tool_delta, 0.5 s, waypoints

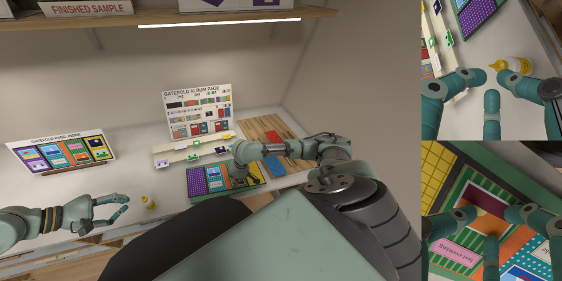R 126 655 316, 0 100 0, -97 1 -26, 32, tips 0 -25 147, 21 11 146, -21 11 146. L -302 507 156, 60 67 44, 24 37 -90, 14, tips 0 15 147, 13 -7 147, -14 -7 147. Base. Head -29 49. Camera 686, 0 75 66, 100 0 0

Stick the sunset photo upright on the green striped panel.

R499510500499500500503t500501500i502503501m498502501 L500500500i500500500m500501500 B500500500
